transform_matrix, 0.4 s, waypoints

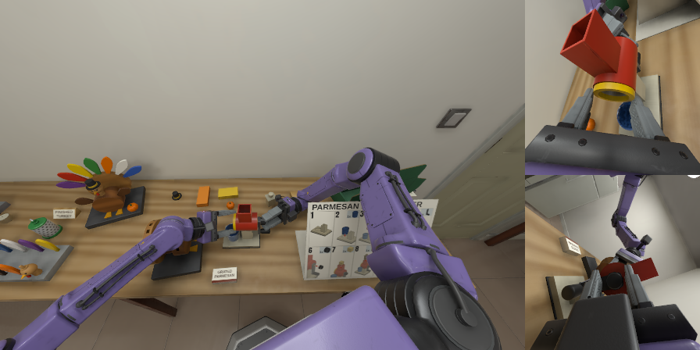R 425 -170 972, -22 97 10, 16 -6 98, 39. L 475 -53 972, 17 -83 -54, -71 27 -65, 59. Base. Camera 125 -30 1547, 65 -27 -71, -38 -92 0
right matrix: -0.962 0.162 -0.221 0.425 -0.234 -0.063 0.970 -0.170 0.144 0.985 0.098 0.972; gripper: 0.039
left matrix: -0.681 -0.712 0.171 0.475 -0.492 0.272 -0.827 -0.053 0.542 -0.648 -0.536 0.972; gripper: 0.059
base: 0.000 0.000 0.000

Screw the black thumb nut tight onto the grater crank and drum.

right matrix: -0.944 -0.247 -0.219 0.426 -0.248 0.093 0.964 -0.171 -0.218 0.965 -0.149 0.972
left matrix: -0.356 -0.922 -0.151 0.473 -0.617 0.354 -0.703 -0.054 0.701 -0.157 -0.695 0.971; gripper: 0.049
